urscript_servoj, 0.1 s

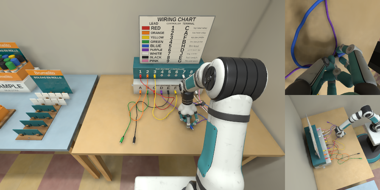R joints 6 29 110 -13 59 -133, 485 -94 849, -30 -16 -94, -69 71 10, 27, tips 0 25 107, 27 -9 147, 16 23 147, 4 -11 124, 23 9 79. Torso joints 608. Base. Head 0 45. Camera 24 187 1557, 71 0 -71, 0 -100 0
servoj([0.1102, 0.5094, 1.9116, -0.2228, 1.0227, -2.3260])
rq_move(211)
set_thumb([0.000, 0.025, 0.107])
set_index([0.027, -0.009, 0.147])
set_middle([0.016, 0.023, 0.147])
set_ring([0.004, -0.011, 0.124])
set_little([0.023, 0.009, 0.079])
set_torso([0.608])
set_base([0.000, 0.000, 0.0000])
set_head([0.0011, 0.7847])

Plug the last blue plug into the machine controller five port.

servoj([0.1129, 0.5042, 1.9206, -0.2246, 1.0175, -2.3263])
rq_move(199)
set_thumb([0.000, 0.028, 0.100])
set_index([0.027, -0.009, 0.148])
set_ring([0.012, -0.017, 0.113])
set_little([0.021, 0.007, 0.092])
